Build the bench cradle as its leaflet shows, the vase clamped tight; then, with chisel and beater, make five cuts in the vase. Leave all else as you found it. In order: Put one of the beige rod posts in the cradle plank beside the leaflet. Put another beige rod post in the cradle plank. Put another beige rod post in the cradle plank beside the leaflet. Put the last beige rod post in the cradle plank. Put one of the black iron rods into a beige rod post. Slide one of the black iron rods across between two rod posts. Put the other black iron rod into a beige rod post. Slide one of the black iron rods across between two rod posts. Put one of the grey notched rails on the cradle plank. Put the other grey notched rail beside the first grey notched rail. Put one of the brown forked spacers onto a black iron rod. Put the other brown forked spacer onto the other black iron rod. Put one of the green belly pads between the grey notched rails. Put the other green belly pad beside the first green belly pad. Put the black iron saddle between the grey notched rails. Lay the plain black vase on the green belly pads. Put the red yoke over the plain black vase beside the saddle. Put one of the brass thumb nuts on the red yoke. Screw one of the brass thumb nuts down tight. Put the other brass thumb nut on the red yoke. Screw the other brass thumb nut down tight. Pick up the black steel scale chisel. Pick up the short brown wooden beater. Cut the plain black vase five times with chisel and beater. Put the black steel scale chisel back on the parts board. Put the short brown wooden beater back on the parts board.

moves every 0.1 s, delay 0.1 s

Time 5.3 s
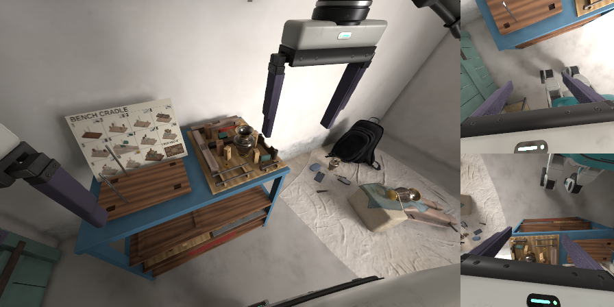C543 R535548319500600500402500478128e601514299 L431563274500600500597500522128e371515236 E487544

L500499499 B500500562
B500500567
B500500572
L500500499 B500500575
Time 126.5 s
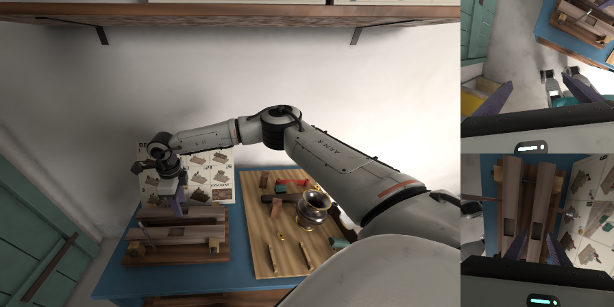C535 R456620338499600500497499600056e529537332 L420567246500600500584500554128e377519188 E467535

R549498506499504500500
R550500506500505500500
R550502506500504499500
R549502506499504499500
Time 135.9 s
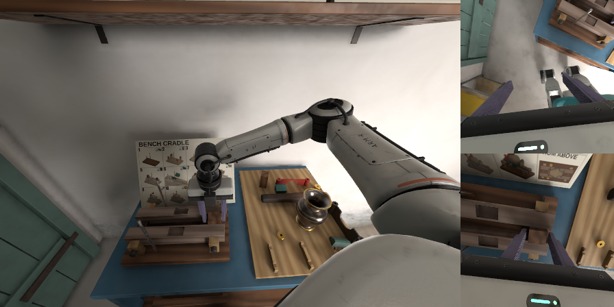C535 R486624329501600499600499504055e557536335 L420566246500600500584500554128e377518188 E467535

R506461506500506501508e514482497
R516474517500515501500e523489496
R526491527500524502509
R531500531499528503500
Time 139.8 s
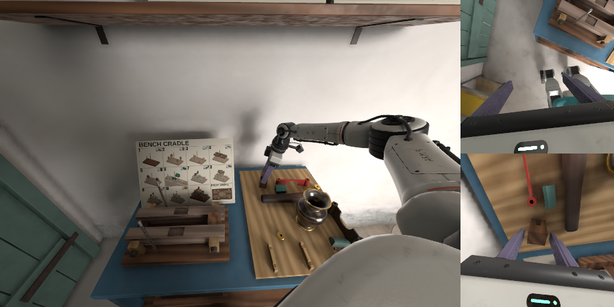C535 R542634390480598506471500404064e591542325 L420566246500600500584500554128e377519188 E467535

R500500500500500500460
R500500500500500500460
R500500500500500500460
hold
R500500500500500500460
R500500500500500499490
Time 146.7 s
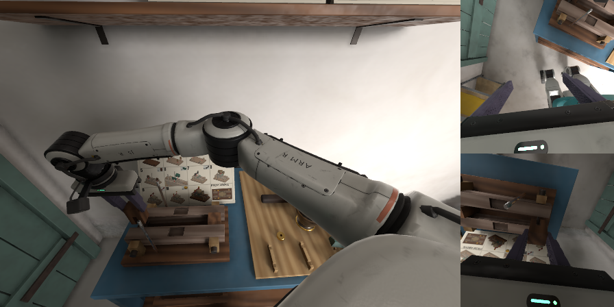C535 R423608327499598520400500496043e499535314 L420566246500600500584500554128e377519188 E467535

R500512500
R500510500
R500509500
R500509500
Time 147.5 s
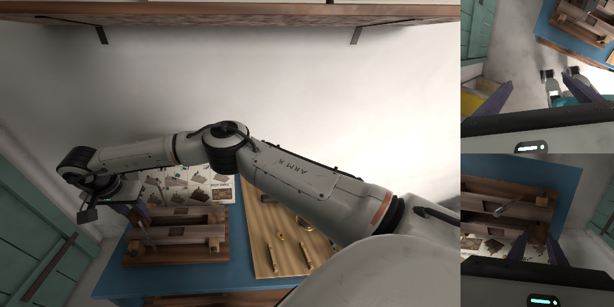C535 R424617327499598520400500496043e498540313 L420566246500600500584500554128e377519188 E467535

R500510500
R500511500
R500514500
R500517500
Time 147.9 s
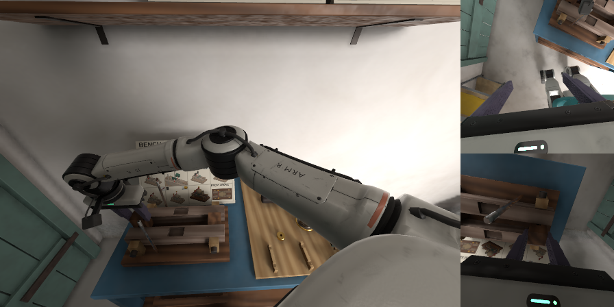C535 R424622327499598520400500496043e498542313 L420566246500600500584500554128e377519188 E467535

R500516500
R500512500
hold
hold
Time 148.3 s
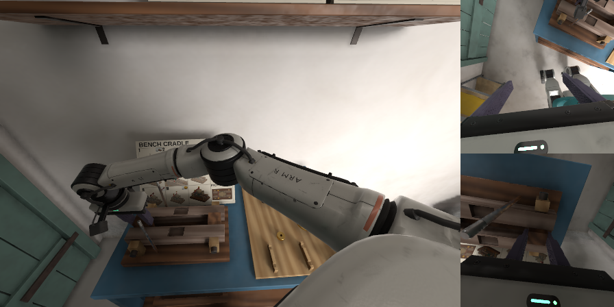C535 R424628327499598520400500496043e498546312 L420566246500600500584500554128e377519188 E467535

hold
R500501500500500500515
R500500500500500500512
hold
hold
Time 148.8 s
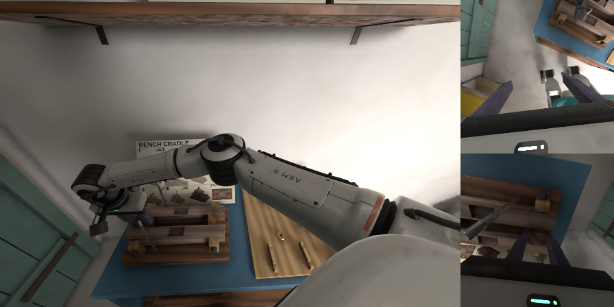C535 R424628327499598521400500496043e498546312 L420566246500600500584500554128e377519188 E467535

hold
hold
hold
R500487499
R501474499
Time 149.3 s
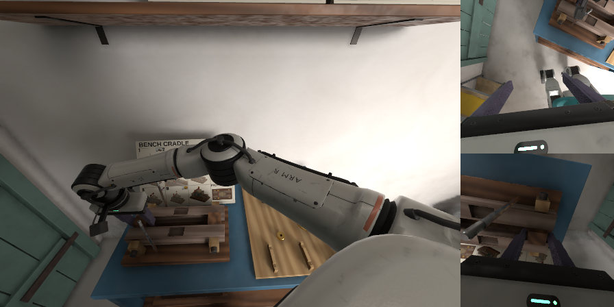C535 R424627327499598521400500496055e498546312 L420566246500600500584500554128e377519188 E467535

R505463500500501500500
R512459500500503500497
R529471499499508500500
R546487498498513499500
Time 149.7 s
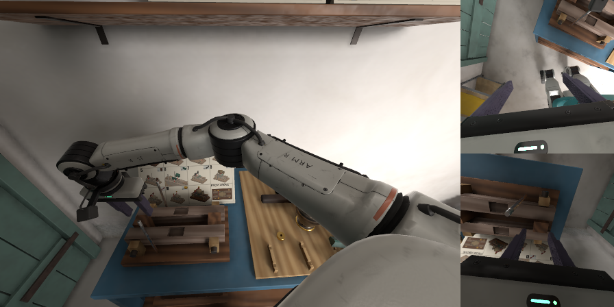C535 R426613327499598521400499498055e501537316 L420566246500600500584500554128e377519188 E467535

R554495498497515499500e543489527
R555498498497516500500e544490524
R555499497497516500500
R555498497497515499500
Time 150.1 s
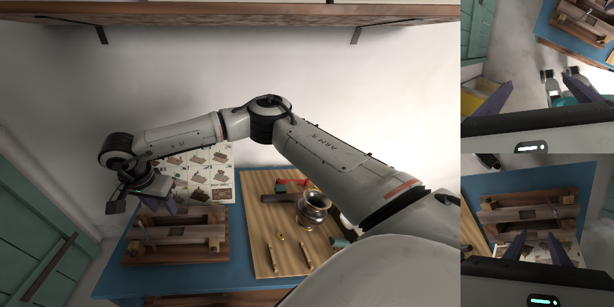C535 R451609326502598518403498522052e520532327 L420566246500600500584500554128e377519188 E467535

R555499497497515499500
R555499497498516499500
R555498497498516499500
R555498497497515500500
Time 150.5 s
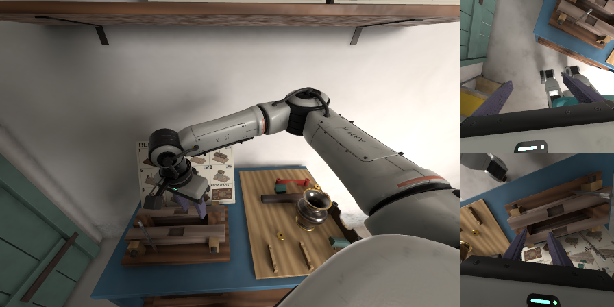C535 R475608324505599514410498544052e540530334 L420566246500600500584500554128e377519188 E467535

R555499498497515500500
R554499499498516500500
R554498500498516500500
R554498502498516500500e556502487
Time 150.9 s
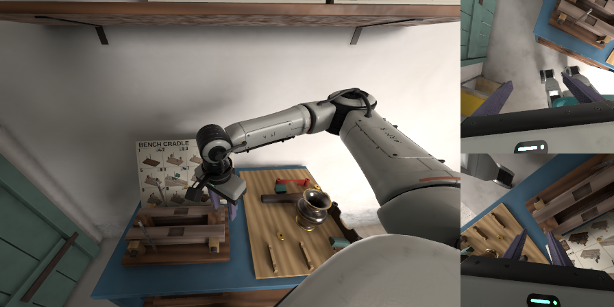C535 R499606324506599510423498564052e564530334 L420566246500600500584500554128e377519188 E467535

R554499504498515500500e558502481
R553498506498515500500
R553498509498515500500
R553498511498515501500
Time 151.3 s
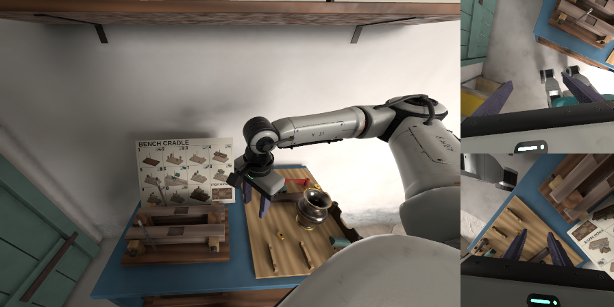C535 R522604326506600506440499580052e590532326 L420566246500600500584500554128e377518188 E467535

R553498510499515501500
R552498509499515500500
R552498506499515500500
R553497502499516501500
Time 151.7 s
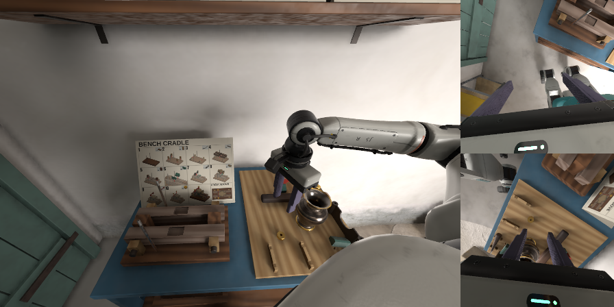C535 R546604330505600502460500592052e612538308 L420566246500600500584500554128e377518188 E467535

R553497497500515501500
R553498493500515501500
R551498489499515501500
R550499486499514501500
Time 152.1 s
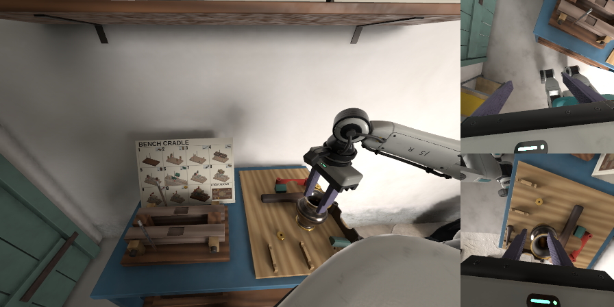C535 R569602327502600501483499598052e625546285 L420566246500600500584500554128e377518188 E467535

R550502484500514500500e510498445
R549507484500514500500e506492447
R541520486500511501500e501499455
R531534490500509501500e498505468
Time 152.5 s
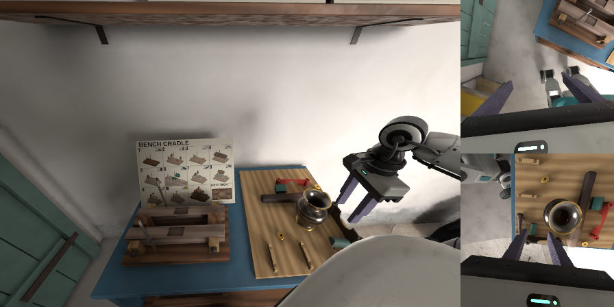C535 R591605321500600500504500600052e630547260 L420566246500600500584500554128e377518188 E467535

R518543494e498502483
R508546497500502499500e499503495
R502537499e500502500
R500525501e500503502
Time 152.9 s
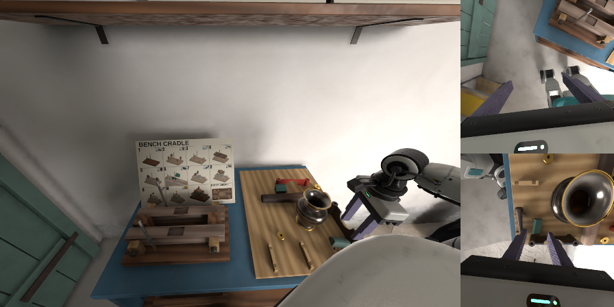C535 R598622318500600500510500599052e630549250 L420566246500600500584500554128e377518188 E467535

R500513500500500500500
hold
hold
hold
R500500500
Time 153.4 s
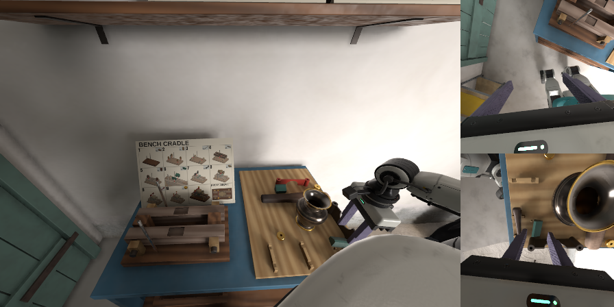C535 R598629318500600500510500599052e630549251 L420566246500600500584500554128e377518188 E467535

R500502500
R500510500500501500500
R500519500500502500500
R501525500e500504504
R501527500e499506507
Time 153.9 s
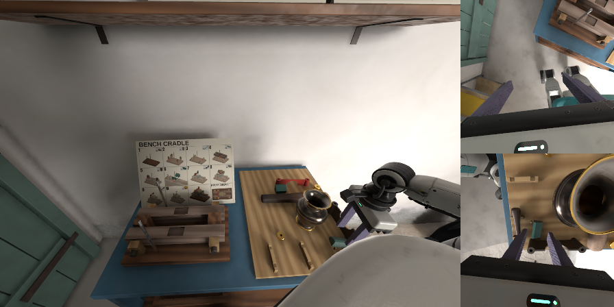C535 R598633318500600500512500599052e630549252 L420566246500600500584500554128e377518188 E467535

R500524500e499505507
R500519500
R500511500
hold
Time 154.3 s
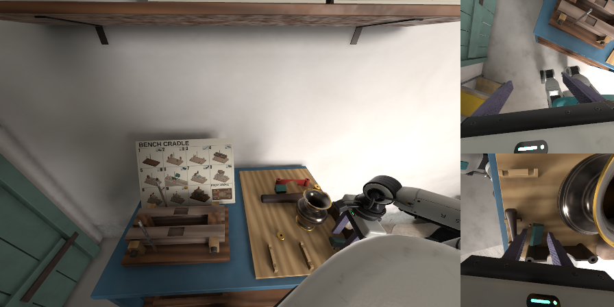C535 R598644318500600500512500599052e629552255 L420566246500600500584500554128e377519188 E467535

hold
R500499500500500500460
R500500500500500500460
R500500500500500500460
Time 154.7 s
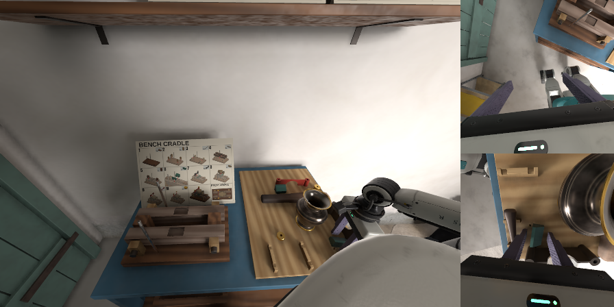C535 R598645318500600500512500599052e630552255 L420566246500600500584500554128e377519188 E467535

R500500500500500500460
R500500500500500500473
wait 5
R500488500
R500474500e500497492
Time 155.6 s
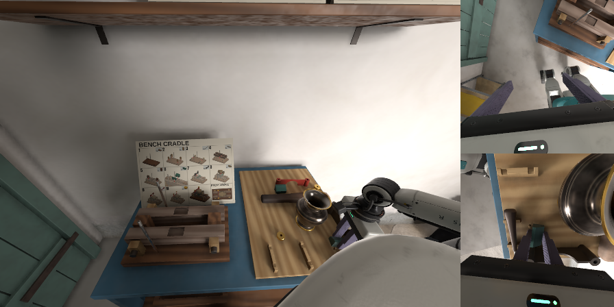C535 R598645318500600500512500599027e630552255 L420566246500600500584500554128e377519188 E467535

R500461499e500495490
R500452500e500495491
R500448500e500496494
R499448500e500497499
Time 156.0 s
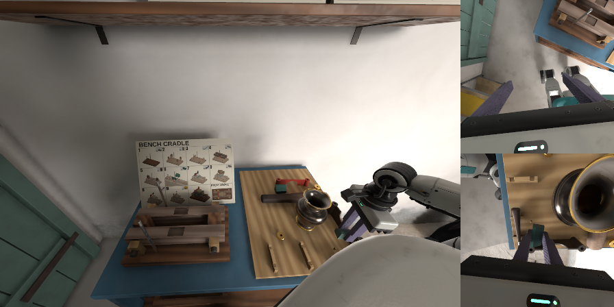C535 R598628318500600500512500599027e630549251 L420566246500600500584500554128e377518188 E467535

R494448502e501494508
R487451505e503488515
R474463510e502483531
R460477515499498500500
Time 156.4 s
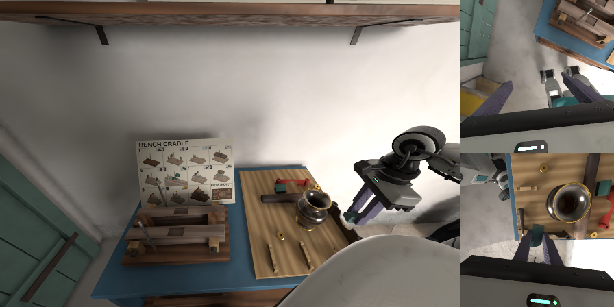C535 R595606319500600501512499599027e630546253 L420566246500600500584500554128e377519188 E467535

R452491518
R450500517500498500500
R448505514
R447506510501498501500
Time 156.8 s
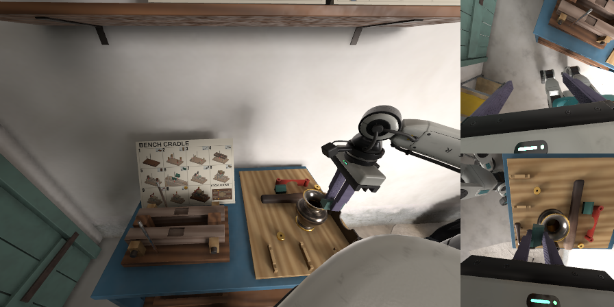C535 R576600326501600499510501600027e628542275 L420567246500600500584500554128e377519188 E467535

R447505505
R447505501500498501500
R447505496500498501500
R447505493
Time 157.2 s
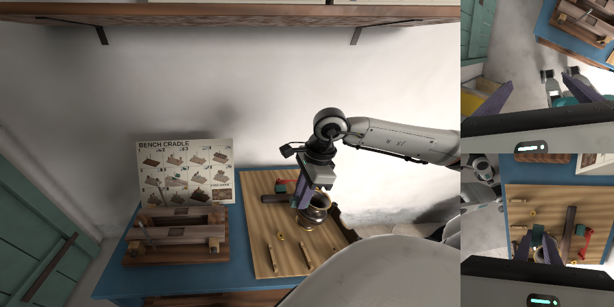C535 R552603329501600500507500600027e619540298 L420567246500600500584500554128e377519188 E467535

R447504492500498501500
R447505491500498501500
R447506491500498501500e455499537 Le501500500
R448506490e450498533
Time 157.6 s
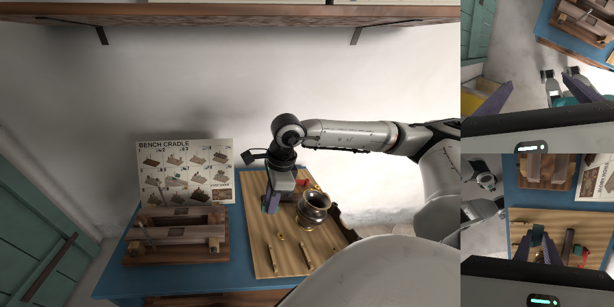C535 R528605325501600500505500600027e602540318 L420567246500600500584500554128e377519188 E467535

R448505490500498501500e448500528
R448505490e447501523
R448506491500498501500e446501518
R448506492501498501500
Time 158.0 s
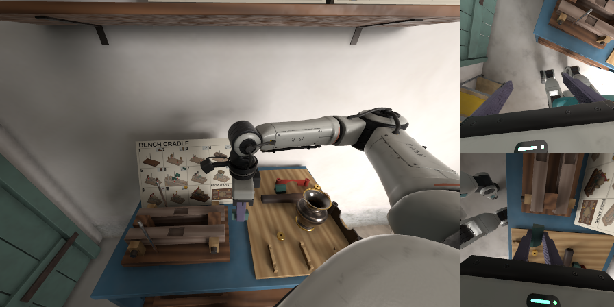C535 R505608321501600499502501600027e579540331 L420566246500600500584500554128e377518188 E467535

R447505493501498501500
R447505495500498501500
R447506498500498501500
R447506500
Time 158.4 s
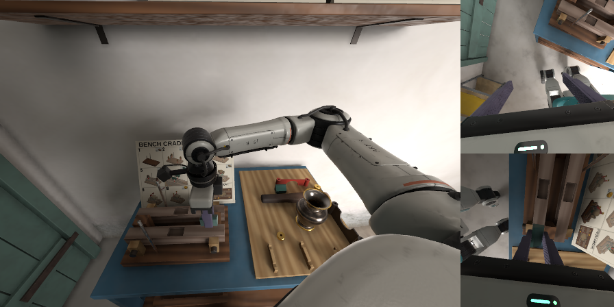C535 R484610318501600500499500600027e553540335 L420566246500600500584500554128e377518188 E467535

R449508500501498501500
R454511500
R470516501
R487519502500499502500
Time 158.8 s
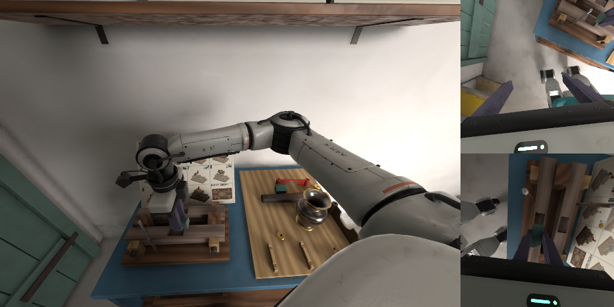C535 R459614318501600500497500600027e532543332 L420566246500600500584500554128e377518188 E467535

R497513502
hold
hold
hold
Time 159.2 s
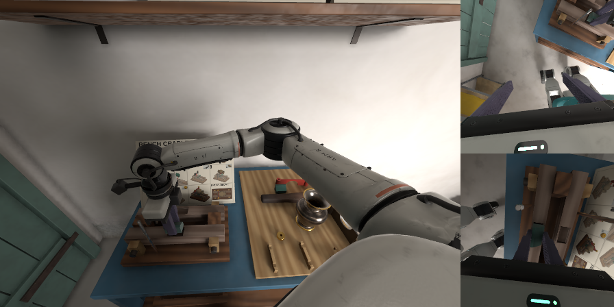C535 R455619318499600500496500600027e529546331 L420566246500600500584500554128e377518188 E467535

hold
hold
R500499501
hold
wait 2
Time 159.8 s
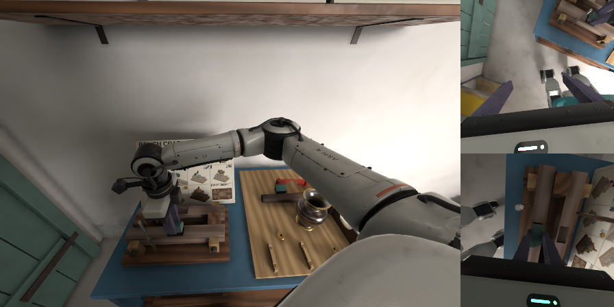C535 R455619318499600500496500600027e529546332 L420566246500600500584500554128e377518188 E467535

R500505500500500499500
R500510500
R500511499
R499510499
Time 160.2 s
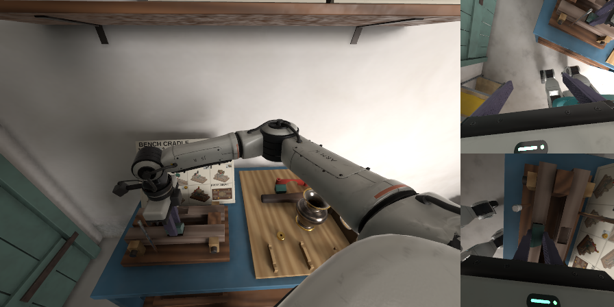C535 R455621318500600500496500600027e529547331 L420566246500600500584500554128e377518188 E467535

R500509500
R500509500
hold
hold
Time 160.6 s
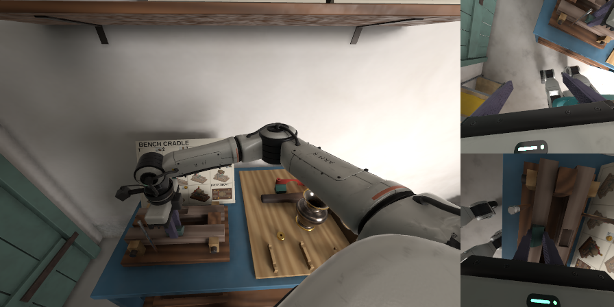C535 R455625318500600500496500600027e528549331 L420566246500600500584500554128e377518188 E467535

hold
R500501500500500500514
R500500500500500500512
R500499500
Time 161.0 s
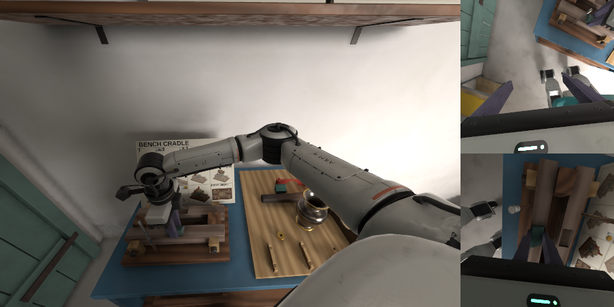C535 R455625318500600500496500600027e529549331 L420566246500600500584500554128e377518188 E467535

hold
hold
hold
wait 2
R500488500
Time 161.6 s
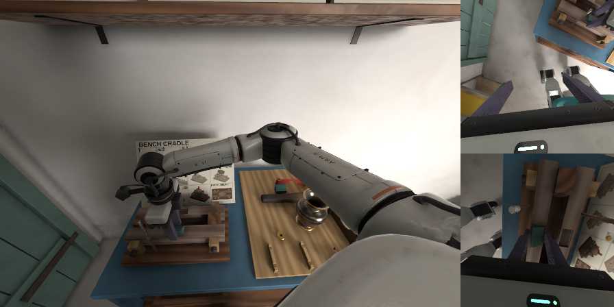C535 R455625318500600500496500600039e529549331 L420566246500600500584500554128e377518188 E467535

R501475500500501500506
R505464503500502500500
R511462507500505500522
R525477515500511499500
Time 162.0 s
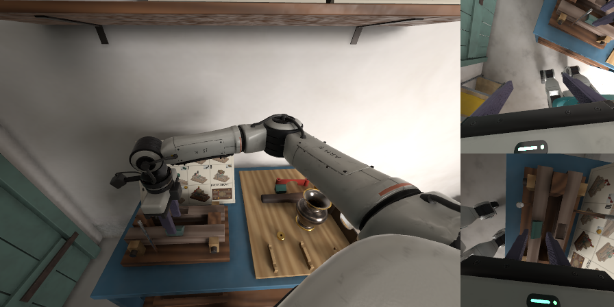C535 R457613319499600500498500600055e530544332 L420566246500600500584500554128e377518188 E467535

R539497522500516499504
R545507526499518500500e547499508
R546510527499519500504
R545509526500519500500
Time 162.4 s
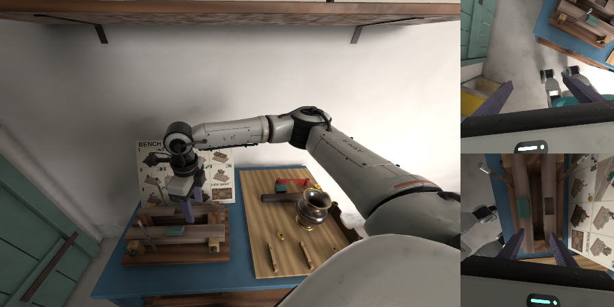C535 R474610329499600500523500597069e546540335 L420566246500600500584500554128e377518188 E467535

R545510526500518499503
R545509526500518499500
R545509526500519499500
R545509526500519500500
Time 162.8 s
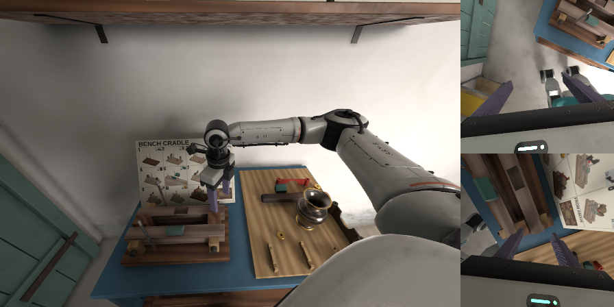C535 R494614340500600500550500587072e566542334 L420565246500600500584500554128e377518188 E467535

R545509526500518500500
R544509526500518499500
R544510526500519499500e531497487
R545509527500519500500
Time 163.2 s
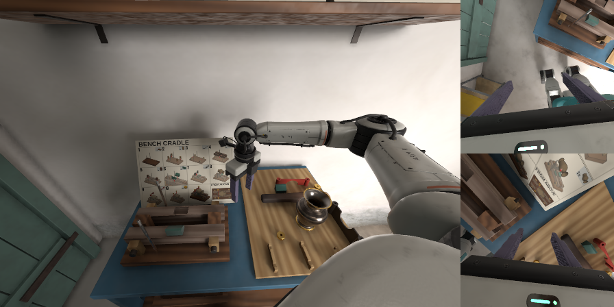C535 R514619352500600500572500569072e583544329 L420566246500600500584500554128e377518188 E467535

R545508527500518500500
R545509526500518499500
R544509526501519499500
R544509527501519500500
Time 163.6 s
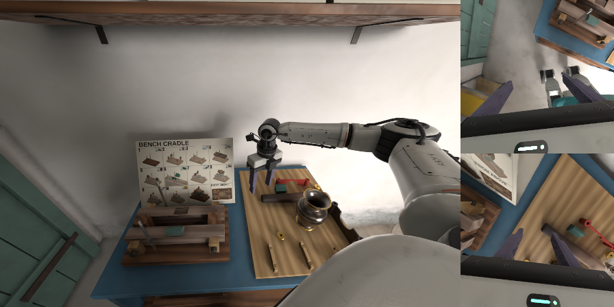C535 R532623362500600499587501549072e594544323 L420566246500600500584500554128e377518188 E467535

R545509527501518500500
R543509525500518500500
R540508523500517500500
R532506519501513499500
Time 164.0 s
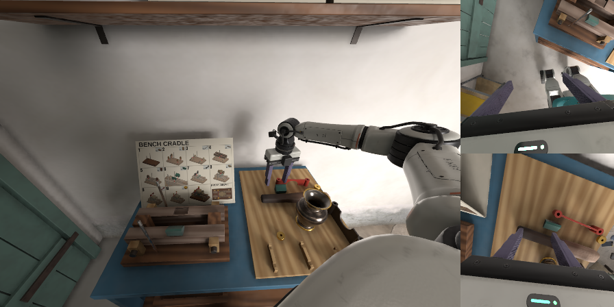C535 R554627375499600499598501518072e600544319 L420566246500600500584500554128e377518188 E467535

R523504514501509499500
R511502507
R503501502500501500500
hold
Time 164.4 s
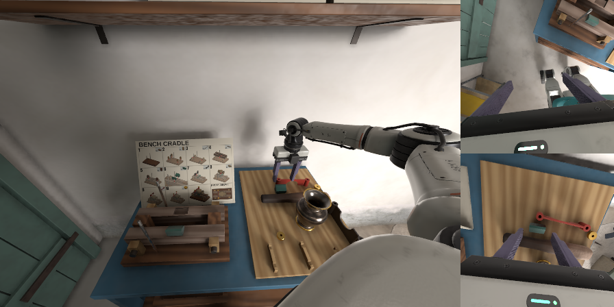C535 R562629380500600500600500507072e601545318 L420566246500600500584500554128e377518188 E467535

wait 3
R500500499
R499500499
hold
hold
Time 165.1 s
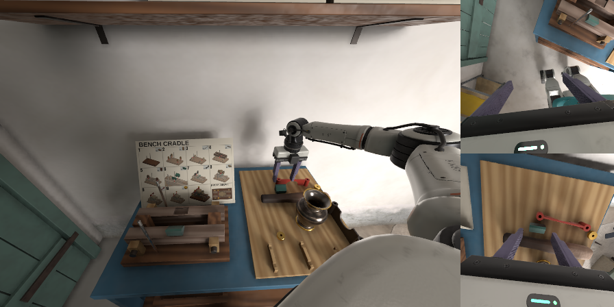C535 R562629380500600500600500507072e601545318 L420566246500600500584500554128e377518188 E467535

hold
R501510499
R501520499
R500526500
R500527500
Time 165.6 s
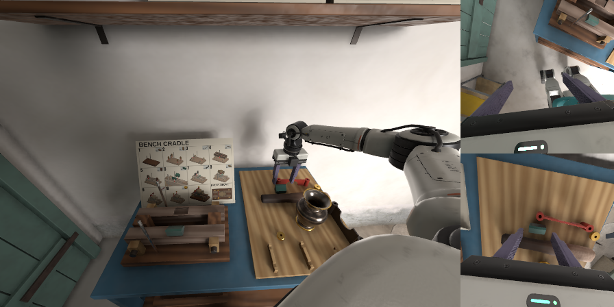C535 R562633379500600500600500507072e601546318 L420566246500600500584500554128e377518188 E467535

R500524499
R500518500e496502502
R500510500e497499502
hold
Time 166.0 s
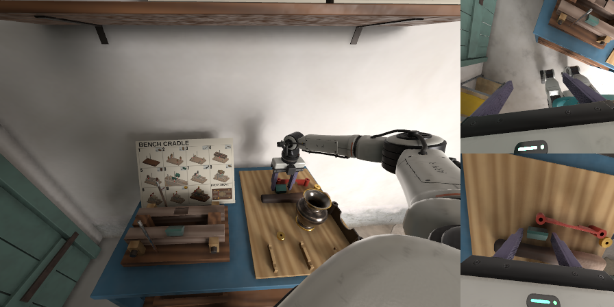C535 R562644379500600500600500507072e598549320 L420566246500600500584500554128e377518188 E467535

hold
R500500500500500500460
R500500500500500499460
R500500500500500499460
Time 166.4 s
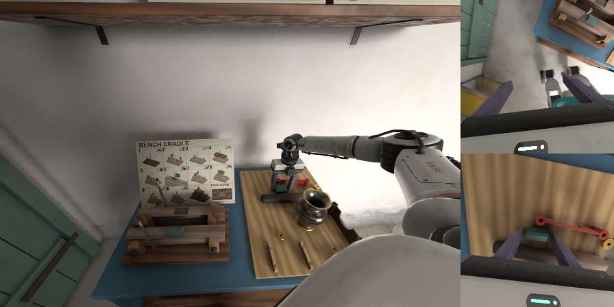C535 R562645379500600500600500507072e598549320 L420567246500600500584500554128e377518188 E467535

hold
R500500500500500500460
R500500500500500501460
R500500500500500500490
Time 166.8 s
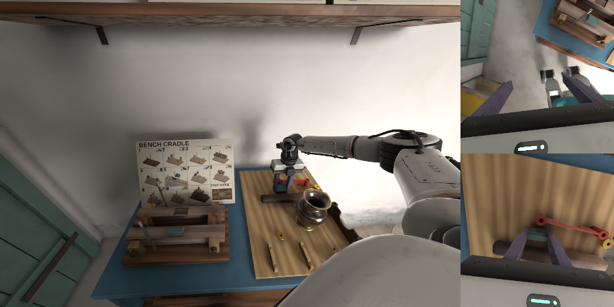C535 R562645379500600500600500507049e598549320 L420567246500600500584500554128e377518188 E467535

R500500500500500500490
R500500500500500500490
hold
hold
R500500500
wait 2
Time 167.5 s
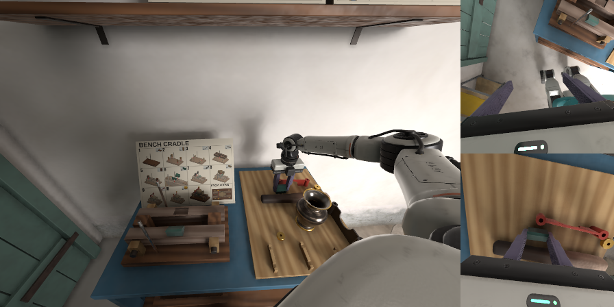C535 R562645379500600500600500507049e598549320 L420567246500600500584500554128e377518188 E467535

R500488500
R497475499
R486468495
R474469489
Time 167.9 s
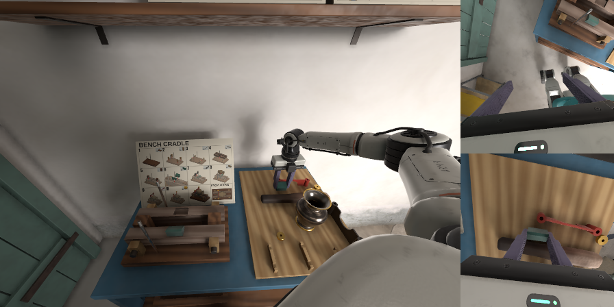C535 R561638379500600500600500507049e599547319 L420567246500600500584500554128e377518188 E467535

R462477485
R453487482
R450491481500501500500
R450491480
